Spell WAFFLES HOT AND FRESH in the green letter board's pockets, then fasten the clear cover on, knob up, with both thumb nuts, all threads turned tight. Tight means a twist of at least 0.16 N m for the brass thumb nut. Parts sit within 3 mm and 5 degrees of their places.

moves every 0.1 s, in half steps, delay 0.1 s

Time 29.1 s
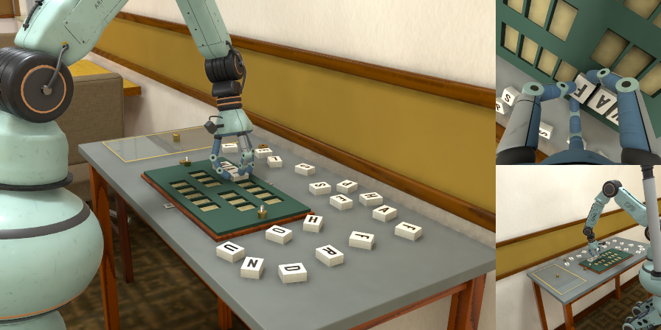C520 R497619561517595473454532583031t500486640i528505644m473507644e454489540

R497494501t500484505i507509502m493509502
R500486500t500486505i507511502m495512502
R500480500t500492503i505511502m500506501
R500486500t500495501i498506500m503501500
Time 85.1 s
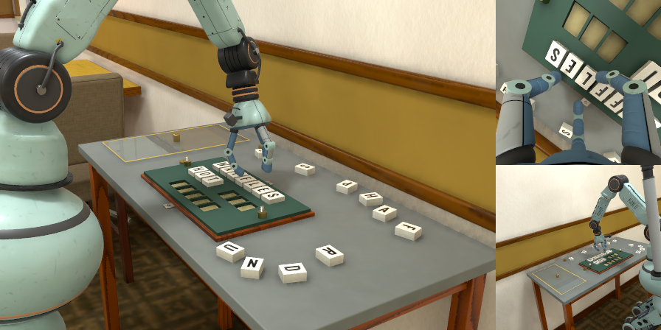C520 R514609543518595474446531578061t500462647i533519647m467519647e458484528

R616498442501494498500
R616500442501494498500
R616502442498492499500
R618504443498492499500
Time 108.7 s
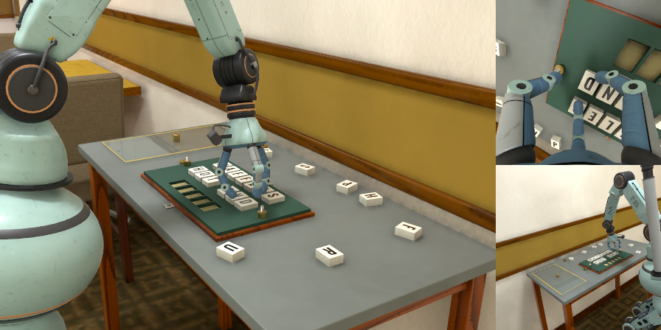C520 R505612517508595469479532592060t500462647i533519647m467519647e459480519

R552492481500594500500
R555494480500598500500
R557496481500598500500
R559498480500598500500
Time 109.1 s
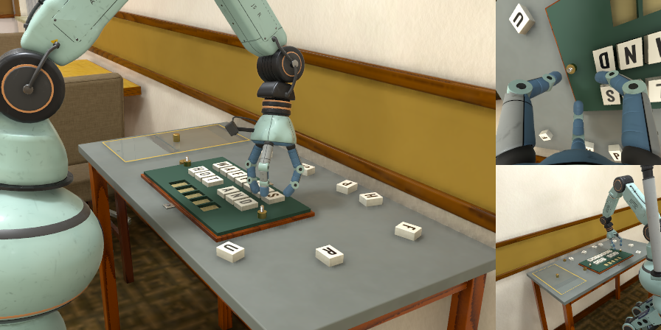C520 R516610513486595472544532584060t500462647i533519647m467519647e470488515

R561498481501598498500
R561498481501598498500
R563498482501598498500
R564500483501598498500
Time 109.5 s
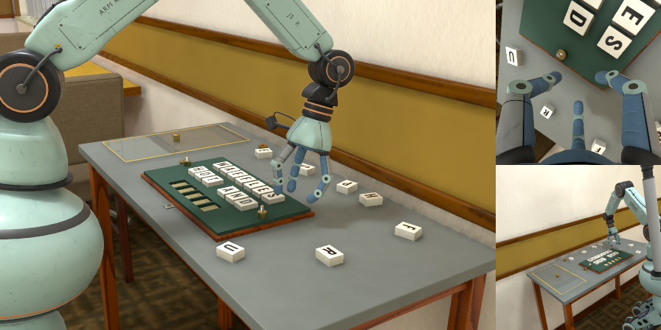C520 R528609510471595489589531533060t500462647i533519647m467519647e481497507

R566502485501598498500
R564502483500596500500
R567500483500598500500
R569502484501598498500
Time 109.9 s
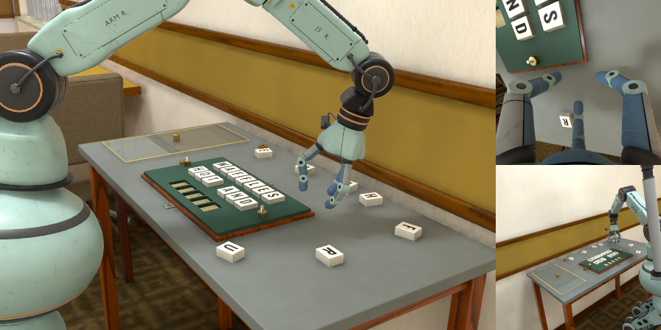C520 R543609507471595511588531464060t500462647i533519647m467519647e488506499

R570502482501600498500
R568504481499596497500
R570506482499596497500
R570506482499598497500
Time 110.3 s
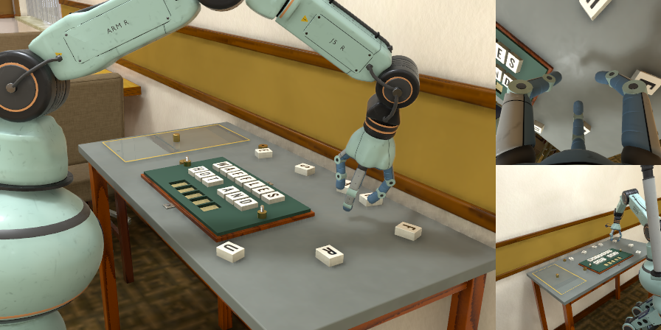C520 R558609504487595528541531414060t500462647i533519647m467519647e491510492

R569506479499598497500
R568508478499600497500
R565510479499596497500
R554514482498584499500
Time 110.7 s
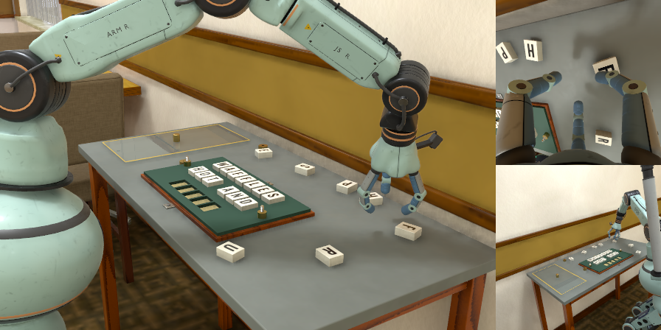C520 R574611500509595530473531409060t500462647i533519647m467519647e492513489

R542516486498566499500
R526518493498542499500
R512516496499524497500
R503510499
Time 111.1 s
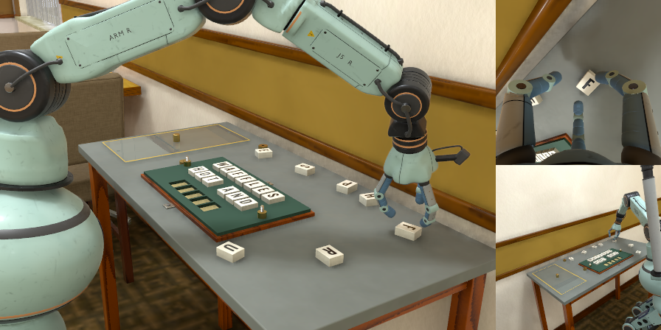C520 R582614497520595523438531428060t500462647i533519647m467519647e493515490

hold
R500500500500500500500
hold
R500502500
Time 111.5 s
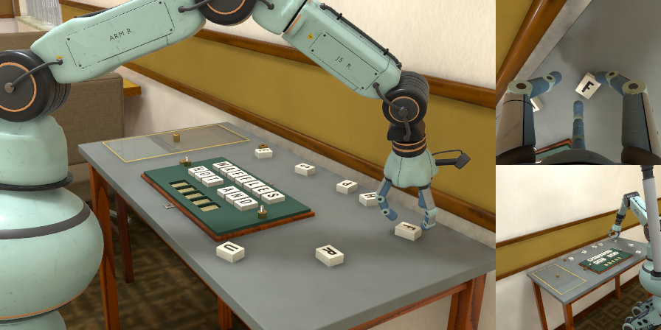C520 R582615497522595523436531430060t500462647i533519647m467519647e493515490

hold
hold
hold
R499510502
R498522503499498502500
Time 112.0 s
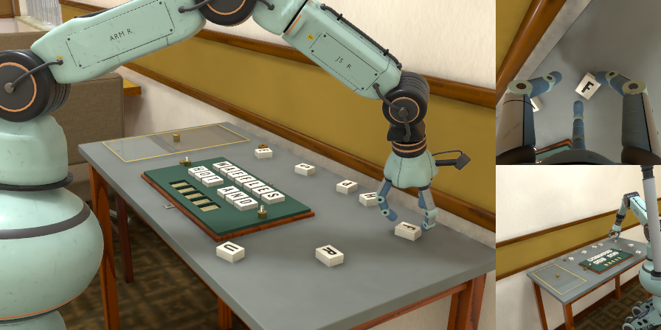C520 R582615497522595523436531430060t500462647i533519647m467519647e493515490

R499524502
R500520500t500507500i494497500m505497500
Rt500513500i489494500m511494500
Rt500513500i489494500m511494500
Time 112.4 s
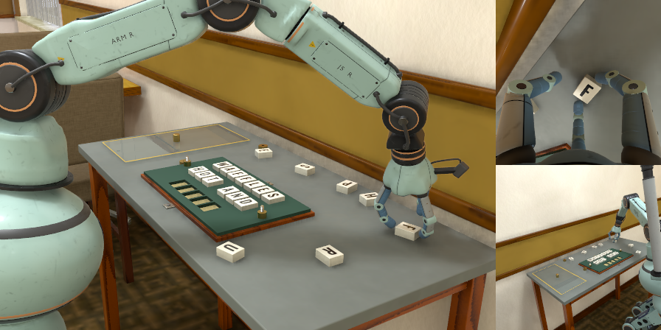C520 R582620497521595523437531429053t500466647i530517647m469518647e494518490

R500500500t500512500i489493500m511494500
Rt500506497i489494495m510495496
Rt500515491i475487485m525488486
Rt500523484i462482472m538481473
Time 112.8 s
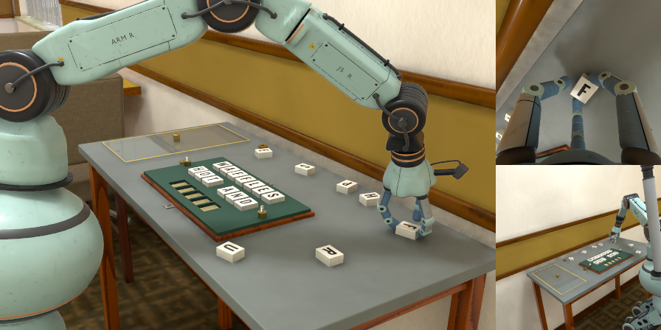C520 R582620497521595523437531429035t500481645i525510647m473511647e494518490

Rt500522485i460483471m540482471
R499498502t500518488i460486472m540484472
R490484505500496500500t500514491i461486473
R476468511500490500500
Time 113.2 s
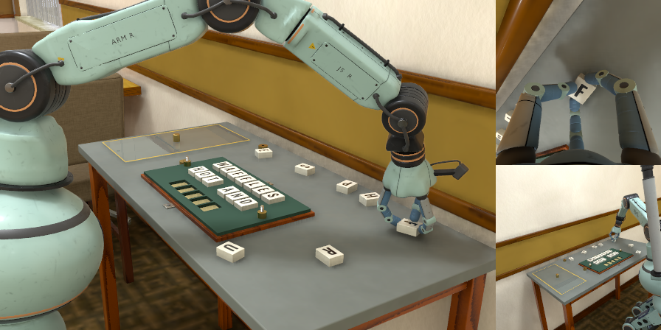C520 R582620498521595523437531429026t500489639i524505644m474507645e494517490

R450464523499482502500
R423472537500474504500
R404478549500470504500
R395484552500468504500
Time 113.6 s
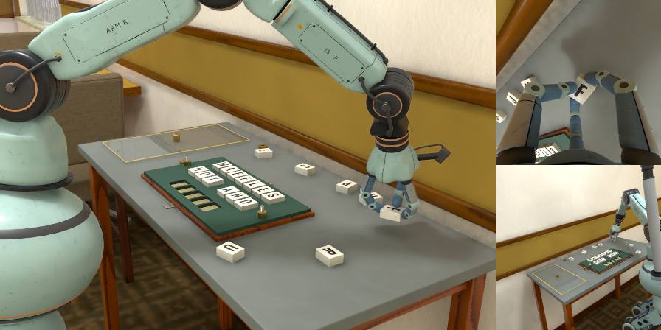C520 R569613504516595525448530420026t500489639i524505644m474507645e487503495

R389488554499466506500
R387490552497466505500
R385492556497466505500
R385494556500466504500
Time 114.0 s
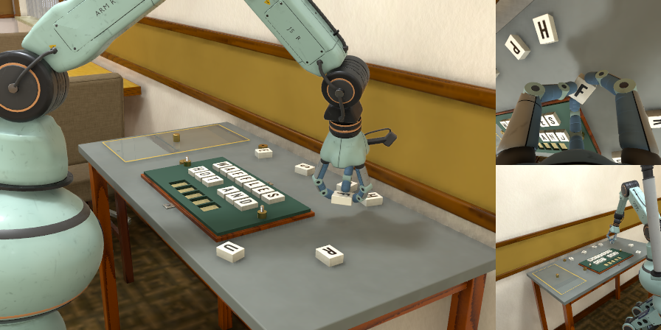C520 R545611515508596526468527409026t500489639i524505644m474507645e476490501

R385496556500466504500
R388496555497466505500
R388498555497466505500
R385498556497466505500
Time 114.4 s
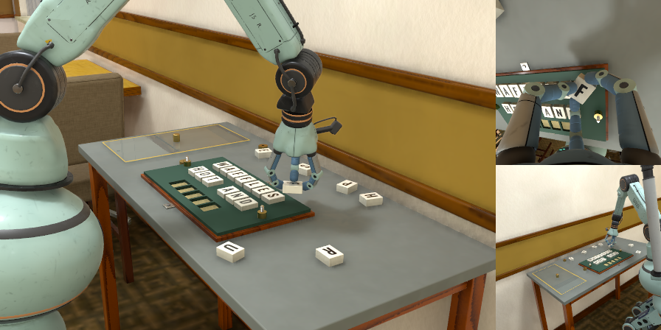C520 R520610527499597525491525404026t500489639i524505644m474507645e466481508

R385500556498466503500
R388502555498466503500
R385504556498466503500
R386504554496466502500
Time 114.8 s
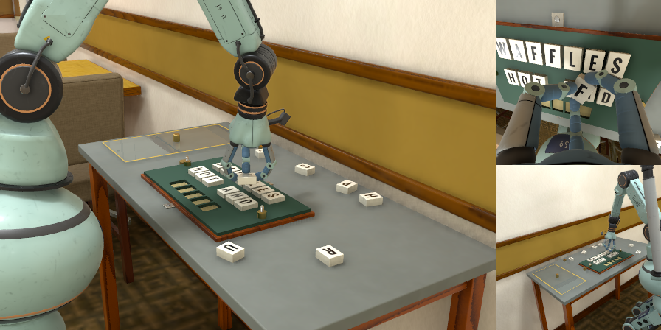C520 R495610539491597522515523404026t500489639i524505644m474507645e455476514

R386506554496466502500
R392508553497468505500
R406512545498470503500
R426514536499474502500
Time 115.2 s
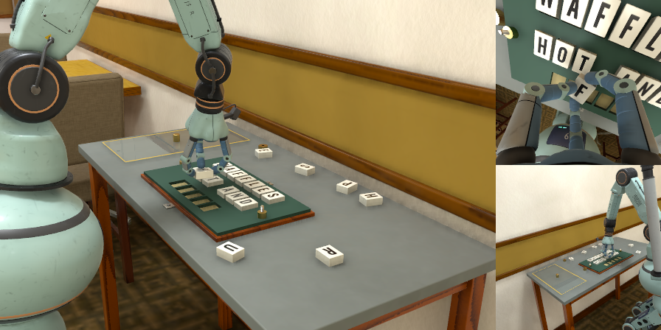C520 R471612550485598516538520410026t500489639i524505644m474507645e447473521

R455516524499482502500
R479516511499492502500
R492510505
hold
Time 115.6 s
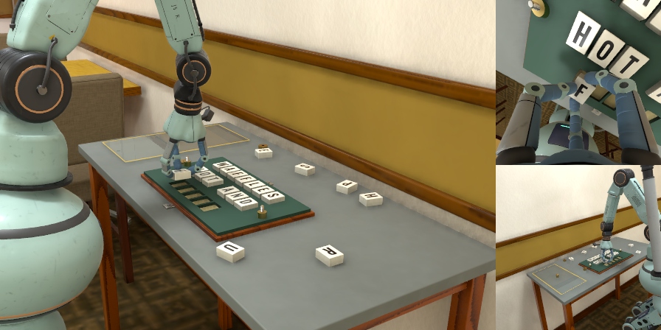C520 R462615554483598513548519414026t500489639i524505644m474507645e446475524

R500500500
hold
hold
R502504501501502506500
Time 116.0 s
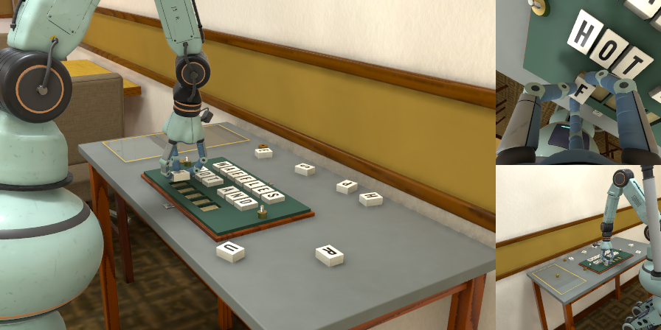C520 R462616554483598513548520414026t500489639i524505644m474507645e447475524

R501508503502504508500
R502510501
R500510500
R501506503
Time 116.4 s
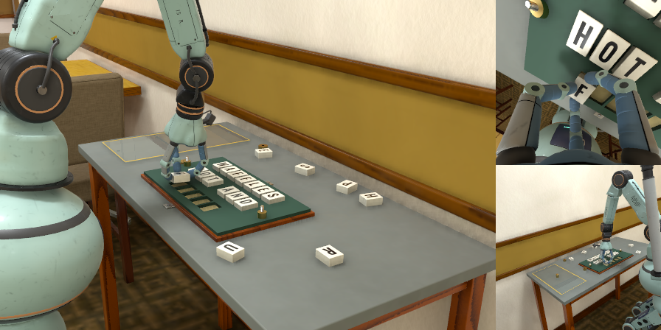C520 R462617554480597514545522414026t500489639i524505644m474507645e449476525

R501504506t500511494i470487482m531487482
R501504503507500500500t500504498i488496496m512496496
R499506497514500500500t500499500i501500500m500501500
R499508494518500497500t500496500i503501500m498502500
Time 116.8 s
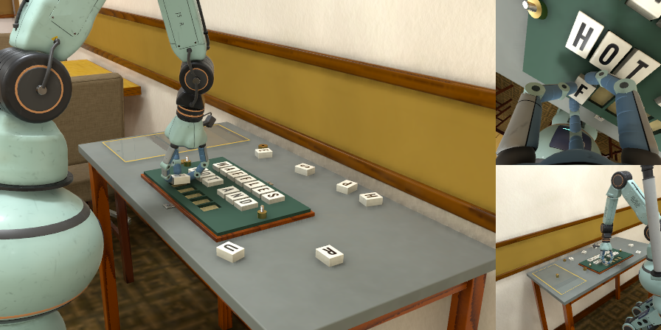C520 R462618555480596518545525415027t500489640i525506645m473507645e450477525

R499508494518500497500t500495501i504502500m497502500
R499502494t500485504i506508501m496507500
R499494497504500500500t500484505i507512502m495508501
R500486500t500486505i507513503m495509502
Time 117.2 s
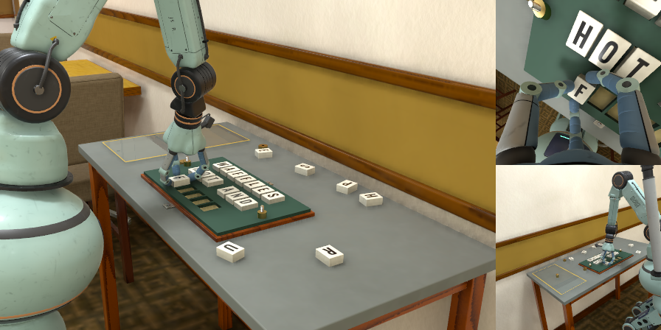C520 R462619554481594527546533417040t500478642i528508644m470511645e451477523

R500480500t500492503i506511502m500506501
R500486500t500495502i500504501m503502500
Ri497499500
Ri496497500
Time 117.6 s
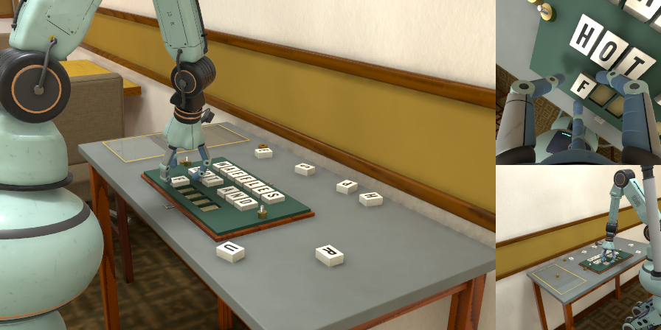C520 R462616554481594528546533418057t500467646i534520647m468518647e449475522

hold
R501496498t500495500i502501500m497501500
R508484491501494498500
R521472478501484498500m498501500
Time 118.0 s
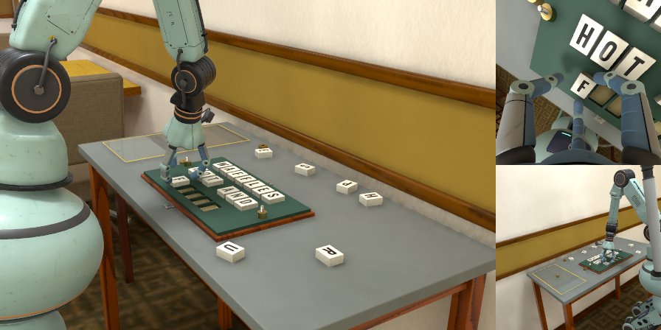C520 R462615554481594527546533418057t500464647i531518647m468518646e449474521

R541472453500470500500
R560478429498460499500
R575484413498452499500
R583488404498448499500
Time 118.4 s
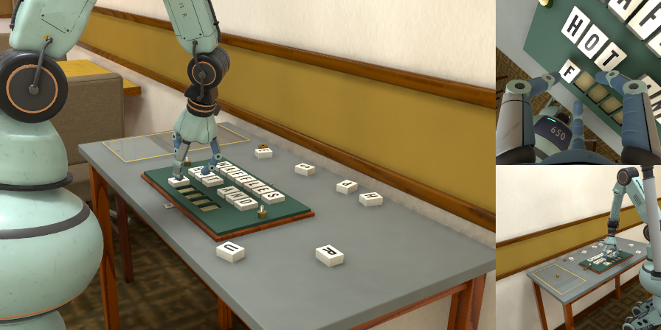C520 R472609542476595522565533431061t500461647i533519647m467519646e452473514

R586494400498448499500
R587496398501448498500
R587498398501448498500
R589500398499446497500
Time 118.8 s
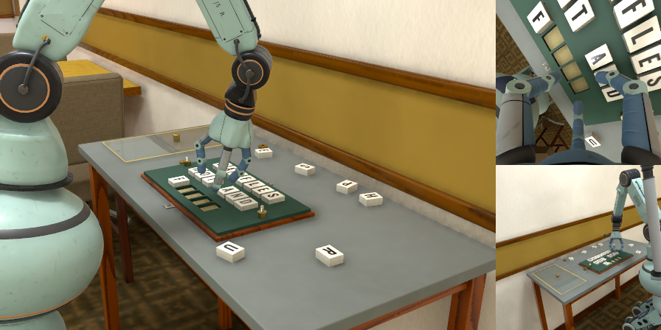C520 R491607520470595513586532461061t500461647i533519647m467519646e462478506

R588502399498448499500
R589504398498448499500
R588506399499448497500
R588508399499448497500
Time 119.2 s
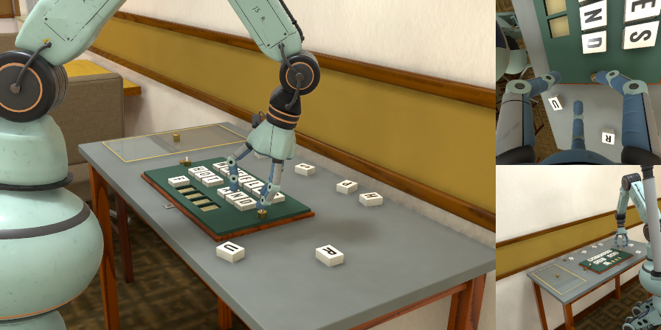C520 R510608498469595501595531497061t500461647i533519647m467519646e472486499

R590512401501446498500
R588518404501446498500
R574522419499454497500
R559526435498462499500
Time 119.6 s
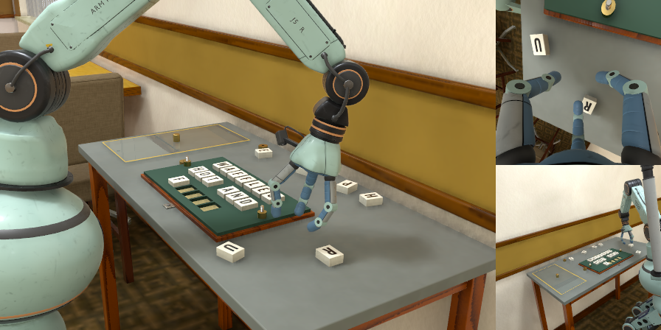C520 R526609479471595491591531529061t500461647i533519647m467519646e480494493

R535528463498474499500
R516526486501486498500
R505516496
hold
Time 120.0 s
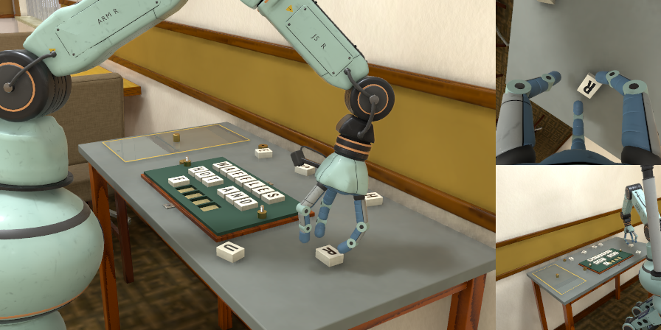C520 R535615469473595486583530547061t500461647i533519647m467519646e486501489

R500500500498500499500
hold
hold
hold
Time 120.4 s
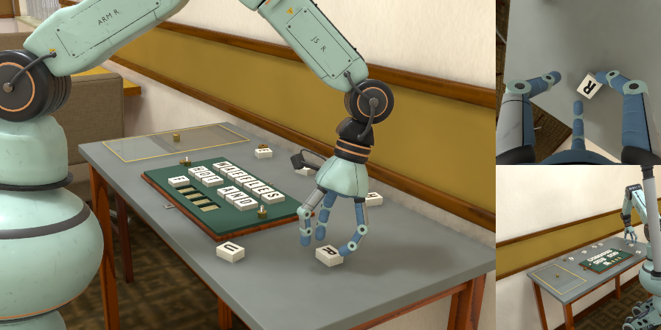C520 R535615469474595485583530547061t500461647i533519647m467519646e486501489

R502512504
R502522504
R503524502
R502520501t500506500i495497500m505497500
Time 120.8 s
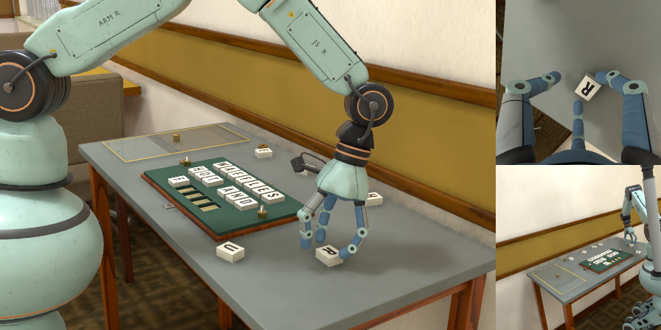C520 R536618469474595485583530547061t500461647i533519647m467519646e487504490

R500512500t500512500i489494500m510494500
Rt500512500i489494500m510494500
Rt500512500i489493500m510494500
Rt500502499i494497498m505498498
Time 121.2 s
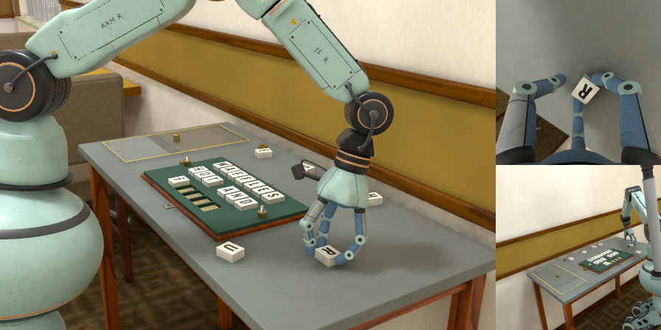C520 R536620469474595485583530547042t500473647i526514648m473514647e488504489

Rt500510494i481491490m519492491
Rt500520488i467484479m533484480
Rt500526484i459480470m541480471
Rt500517490i460484472m541484472
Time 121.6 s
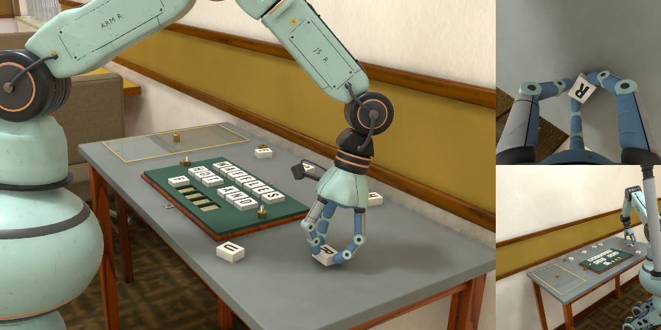C520 R536620469474595485583530547027t500488640i525506645m474507645e488504489

Rm540486473
R499496502502498501500i461486473
R494480506502494501500
R487464513500488500500
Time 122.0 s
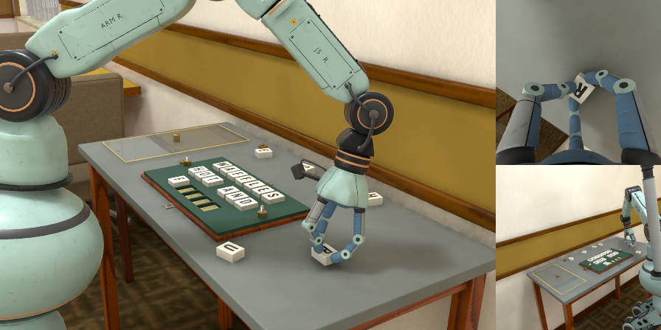C520 R536620470474595485582530548026t500488640i524505645m474505645e487503490

R465460537501474498500
R446462561503460499500
R430470579504452500500
R419478589504448500500
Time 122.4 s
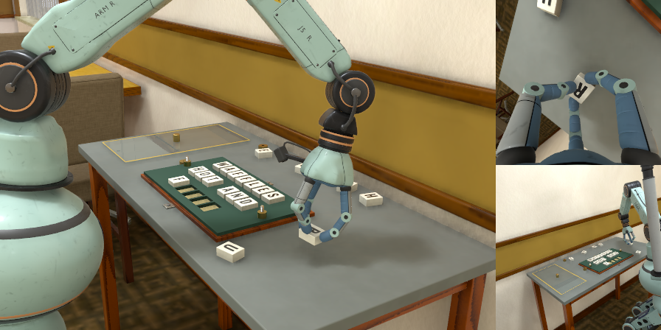C520 R527612479478596481570529566026t500488640i524505645m474505645e477490498

R415484591504446500500t500515490
R415488591506446501500
R418492590506448501500
R417494592505448503500m540487473
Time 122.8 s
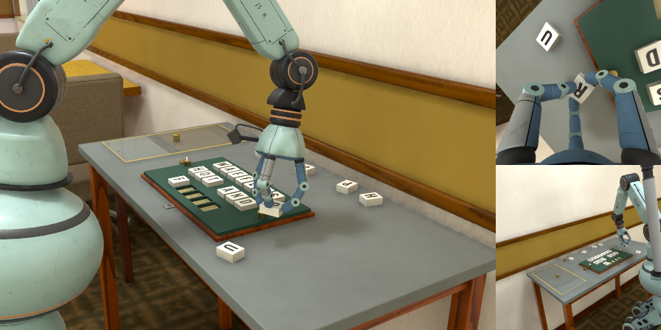C520 R509609498487597477538526589026t500488640i524505645m474506645e462479509

R415498591505448503500
R417500592505450503500i461487473
R417502592504448505500
R417504592504446505500
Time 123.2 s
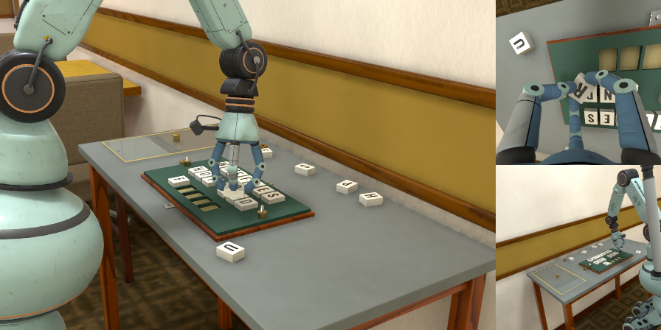C520 R491608518495597476501524597026t500488640i524505645m474506645e450474517

R419508593506446506500
R421514590506448506500
R431520577504454505500
R446524561502462504500
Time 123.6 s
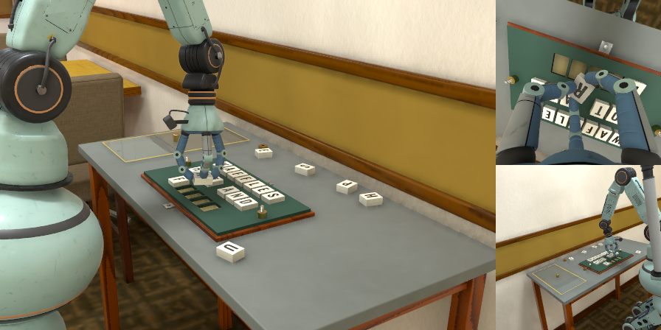C520 R475610535501597478466521592026t500488640i524505645m474506645e444473523

R471524536502476504500
R489522514501490503500
R498514503
R502504501502500501500
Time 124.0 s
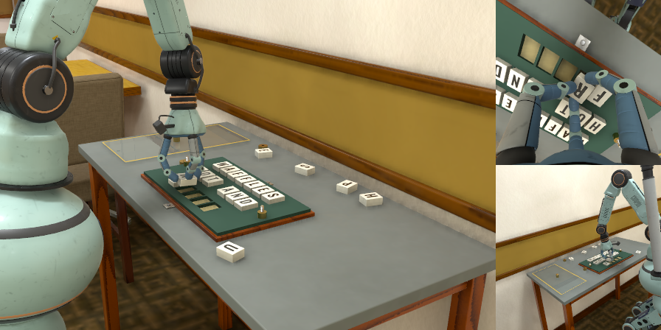C520 R468615544503598478448520583026t500488640i524505645m474506645e443476530

R500500500
R500500500m541488473
hold
hold
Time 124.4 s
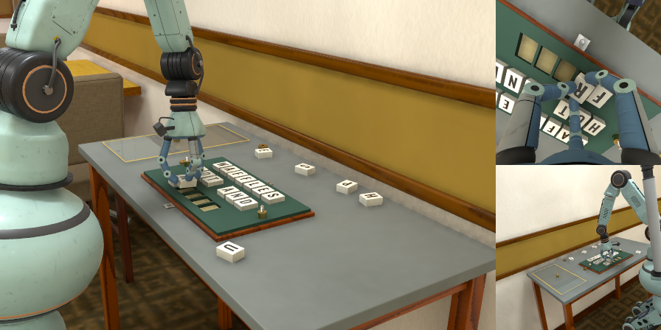C520 R468616544503598479448519583026t500488640i524505645m474506645e443476529

hold
R501504498498500496500
R499508497497500493500
R498510499499500494500
R500508500
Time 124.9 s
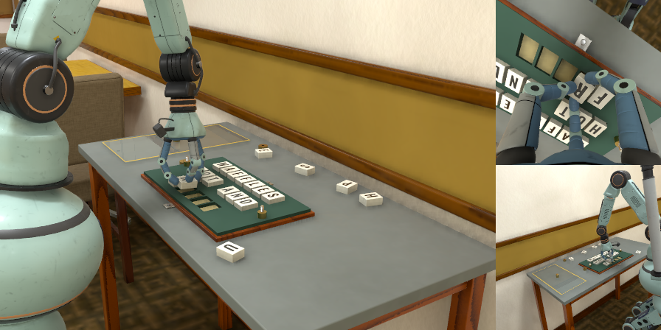C520 R468617544506597478449522583026t500488640i524505645m474506645e443477531

R504506500
R506504499498500499500t500511493i468489482m531487482
R503504499497500493500t500504498i488496496m512496496
R499506502494500487500t500499500i501500500m499500500
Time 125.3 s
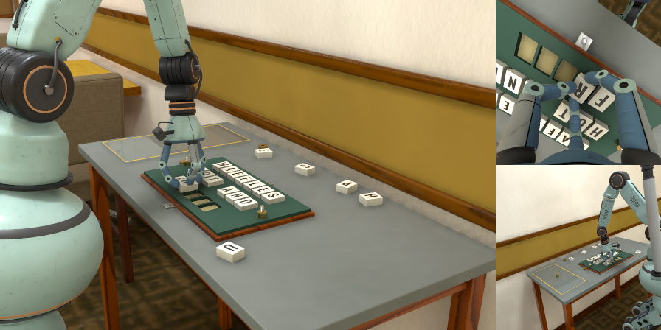C520 R468618544507597477449523583026t500488640i525505645m474506645e444477532

R496508502494500482500t500497500i502501500m498502500
R494508501493500481500t500494501i503502500m496502500
R494500501496500488500t500486504i504507500m494508501
R497494501t500485505i505511501m495511501
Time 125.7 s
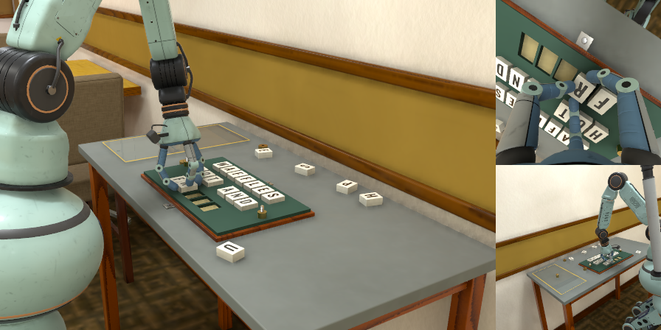C520 R468619544518595473453533582033t500484640i527506644m471507645e442478535

R500486500t500487504i505512502m496512501
R500480500t500492503i504510502m499507501
R500486500t500495502i500503501m502501501
Ri498499500
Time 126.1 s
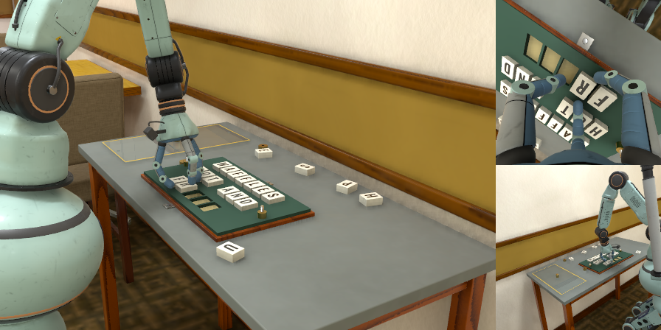C520 R467616544519594473453533582056t500468646i532519647m467519646e440476533

R500500500m503498500
Ri498498500
R502496501t500495500i503501500m497501500
R506484509
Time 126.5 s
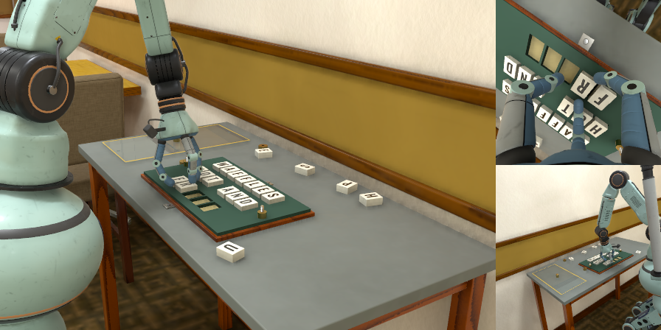C520 R468615544519594473453533582054t500465647i531518647m470518647e440476533

R513474520500502500500
R530472542499506502500i501501500
R545476563499508502500
R558484581500508500500
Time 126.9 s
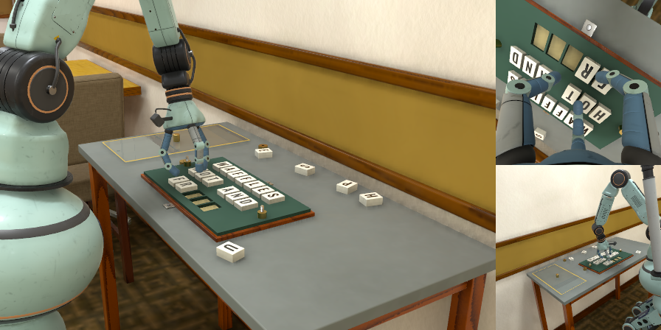C520 R474610553517594472456533583061t500462647i533519647m467519647e440476533

R564490589502508501500
R568494592502508501500
R566496591500508500500
R565498592500508500500
